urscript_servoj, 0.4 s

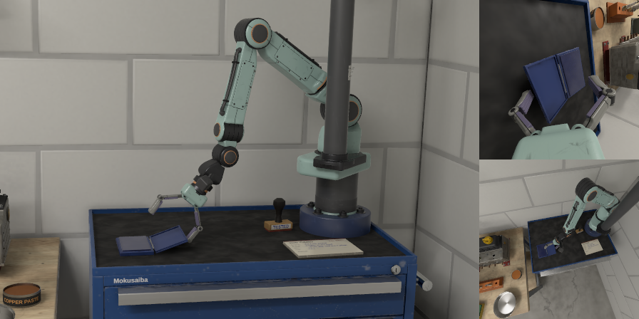R joints -58 48 4 125 4 -33 101, 213 373 46, 34 55 -76, 53 56 64, 92. Camera -826 1683 526, 54 -82 -19, -83 -55 3
servoj([-1.0090, 0.8362, 0.0753, 2.1782, 0.0769, -0.5764, 1.7668])
rq_move(0)

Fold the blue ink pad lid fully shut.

servoj([-0.9958, 0.7840, 0.0769, 2.1390, 0.0640, -0.4855, 1.7487])
